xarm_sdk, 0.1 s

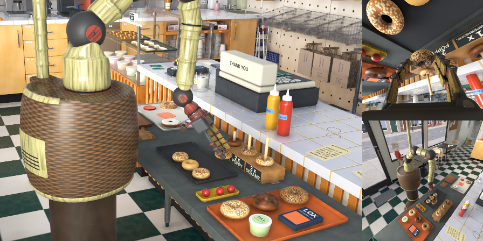R 544 -193 939, 42 -45 -79, 82 57 11, 66. Base. Camera -839 -1325 1674, 67 67 -33, 71 -70 4
arm.set_servo_cartesian([544.1, -192.9, 939.0, 172.4, 37.1, 120.3])
arm.set_gripper_position(424)
base.move(0.0, 0.0, 0.0)

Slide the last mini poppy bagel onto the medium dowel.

arm.set_servo_cartesian([582.2, -197.3, 989.7, 172.4, 37.1, 134.0])
arm.set_gripper_position(422)
base.move(-0.1, -0.1, 0.0)
